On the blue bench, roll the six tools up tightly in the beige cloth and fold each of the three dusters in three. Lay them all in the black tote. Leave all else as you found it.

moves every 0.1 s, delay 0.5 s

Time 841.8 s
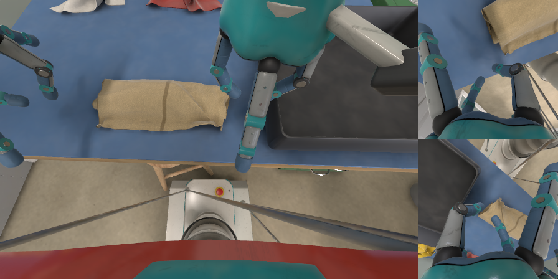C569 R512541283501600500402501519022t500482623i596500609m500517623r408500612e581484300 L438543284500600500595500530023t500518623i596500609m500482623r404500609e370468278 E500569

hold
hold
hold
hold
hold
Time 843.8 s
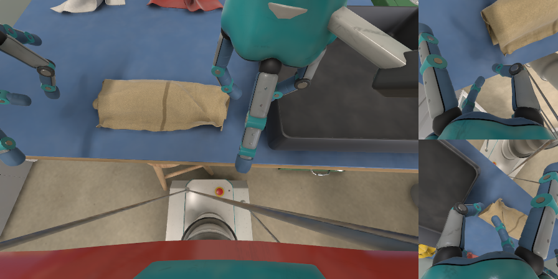C569 R512541283500600500402501520022t500482623i596500609m500517623r408500612e581484300 L438543285500600499596500529023t500518623i596500609m500482623r404500609e370468278 E500569

R500499499 E533435
E530440
hold
hold
hold
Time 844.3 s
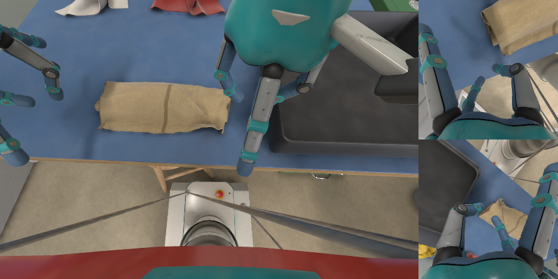C568 R513541282501600500402501521022t500482623i596500609m500517623r408500612e582484299 L439544285500600499596500529023t500518623i596500609m500482623r404500609e371468279 E502566

hold
hold
L499498499
hold
R499499499 E500505
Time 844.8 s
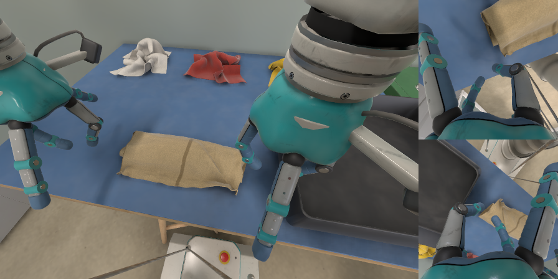C552 R519547277500600500406501533022t500482623i596500609m500517623r408500612e590490285 L446550290500600499599500516023t500518623i596500609m500482623r404500609e378474293 E508552

E500524
E500550
E500566
L500499499 E500560
hold
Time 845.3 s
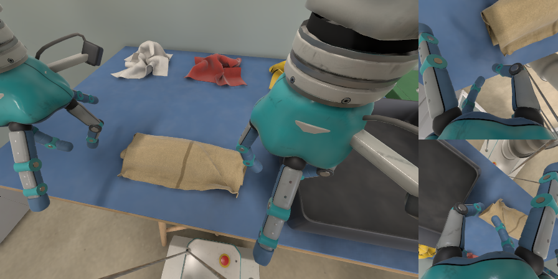C551 R519547277500600500406501534022t500482623i596500609m500517623r408500612e590490285 L446550290500600499599500515023t500518623i596500609m500482623r404500609e378474293 E509552

hold
hold
hold
hold
hold
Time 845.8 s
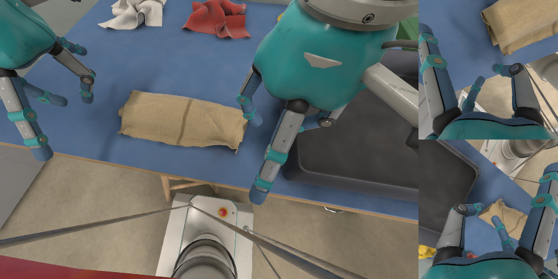C563 R520543279500600500406501535022t500482623i596500609m500517623r408500612e591486287 L448545293500600499599500515023t500518623i596500609m500482623r404500609e379470297 E509567

hold
R497497502500496500500t500494500m500507500 L499497501500497500500t500507500m500493500
R493495505500492500500t500493500 L498494503500493500500
R488493508500488500500 L497492505500489500500
R485492509500484500500 L496490506500487500500
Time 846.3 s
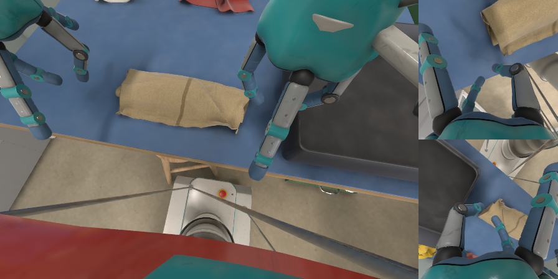C568 R520542281500600500406501535022t500482623i596500609m500517623r408500612e591485288 L448544295500600499599500515023t500518623i596500609m500482623r404500609e379469299 E509569

R483491510500483500500 L495489507501486500500
R483491511500483501500m500501500 L495490506500485500500
R484491511500482501500 L496490506500485500500
R485492510500483500500 L496489506500486500500
R486493509500484500500 L496490506500487500500
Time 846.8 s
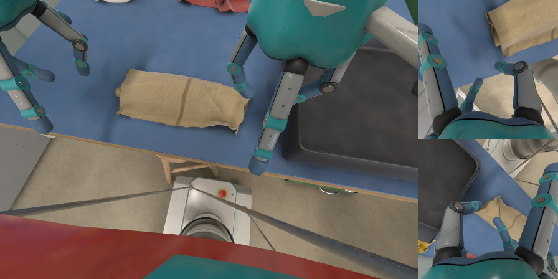C568 R516540285501600500402501518035t500475623i596500609m500524623r408500612e587482291 L446541297500600499596500529036t500525623i596500609m500475623r404500609e377467297 E509569

R487493508500486500500 L496491505500488500500
R490494507500489500500 L497493504500491500500
R493495504500492500500 L498495503500494500500
R496497502 L499497501500497500500
hold
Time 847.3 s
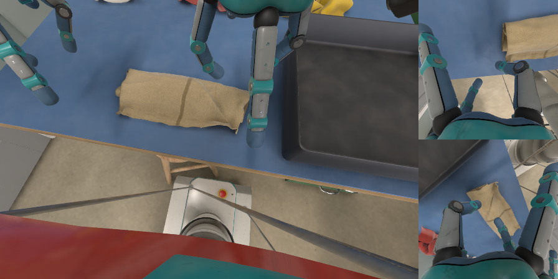C568 R508536290500600500401500488036t500475623i596500609m500525623r408500612e578477294 L444537300500600500585500552036t500525623i596500609m500475623r404500609e374464295 E509569

hold
hold
B499500503
B495500512
B489500526
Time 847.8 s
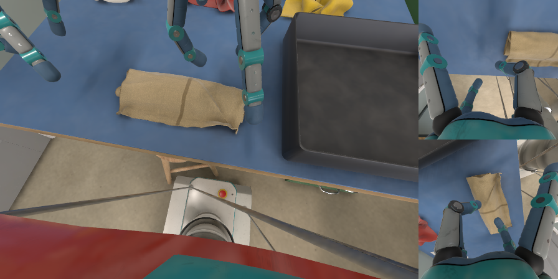C568 R504534293501600500404500473036t500475623i596500609m500525623r408500612e575475295 L443534302501600500578500562036t500525623i596500609m500475623r404500609e374462294 E509569

B484500540
L499498497501499500500 B480501551
R499499499 L499499499 B476502562
B472503573
L499499499 B470503584
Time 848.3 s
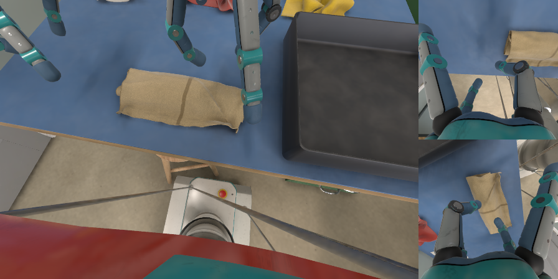C568 R503535293500600499404500472036t500475623i596500609m500525623r408500612e573475295 L442535300500600499577500563036t500525623i596500609m500475623r404500609e372462288 E509569

R500498499501499501500 B469505593
B469505600
R499499500500500500500 L500499500 B470507601
B473508596
B476510588
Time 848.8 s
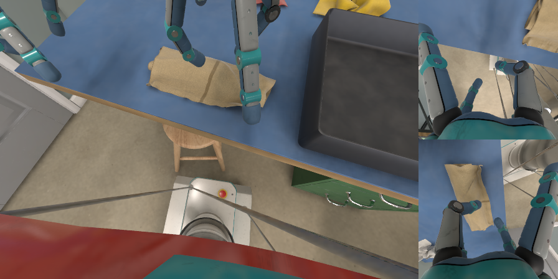C569 R501535289501600500405500470036t500475623i596500609m500525623r408500612e570476293 L440535296500600500576500566036t500525623i596500609m500475623r404500609e369463281 E509569

R501499501 B480512580
B486513570
B491514558
B497515540
L501499501 B501516520
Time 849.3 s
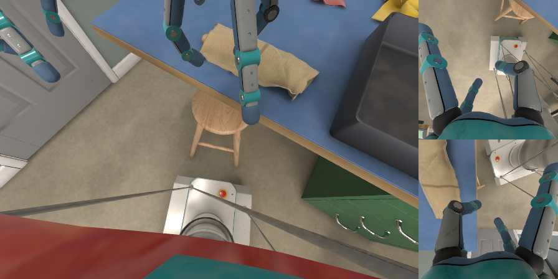C569 R500536289500600500405500468037t500475623i596500609m500525623r408500612e570477294 L439536294501600500575499566036t500525623i596500609m500475623r404500609e369464280 E509569

R501500501 B502517498
R502499500 L502499501 B501517482
L501498499500501500500 B501517471
B501516465
B501515459
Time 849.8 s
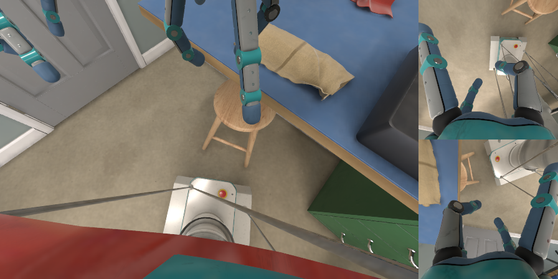C568 R502533293500600500405500470037t500475623i596500609m500525623r408500612e574474297 L441533300501600500576499565036t500525623i596500609m500475623r404500609e372461291 E509569

R501500501 B501514452
R501499500500501500500 L501499500 B501513446
B501511441
B502509437
B502507432
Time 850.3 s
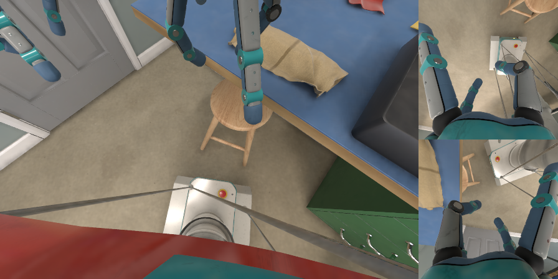C568 R507534291500600500403500478037t500475623i596500609m500525623r408500612e579475289 L447534302501600500581499558036t500525623i596500609m500475623r404500609e377462298 E509569

B503505427
L501499500 B503503425
B503501421
B503499418
R501499500 B503496418
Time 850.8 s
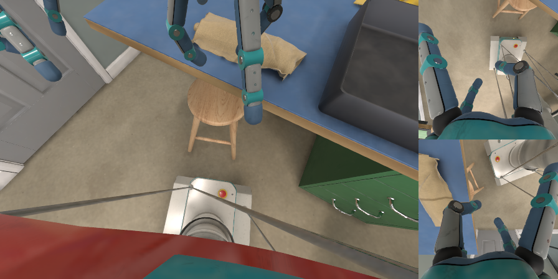C569 R508533291500600500402500478037t500475623i596500609m500525623r408500612e581475286 L448533303501600500581500558036t500525623i596500609m500475623r404500609e380462302 E509569

B502494419
B502492421
B502489424
B501487428
B501484433
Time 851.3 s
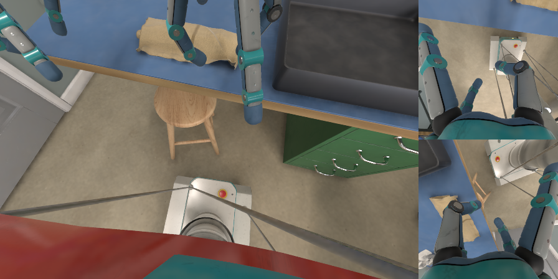C568 R513538290500600500401500484037t500475623i596500609m500525623r408500612e584479284 L453538306501600500585500553036t500525623i596500609m500475623r404500609e383467306 E509569

B501482437
B501480444
B501478447
B503476450
B504474456
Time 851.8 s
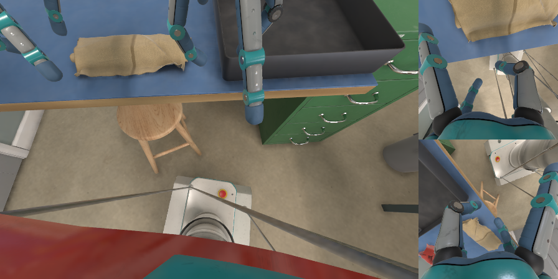C568 R509534293500600500402500480037t500475623i596500609m500525623r408500612e582475287 L449534306500600500582500557036t500525623i596500609m500475623r404500609e381462306 E509569

R501500501 B504473470
L499499499 B504472481
B503471487
B503470494
hold
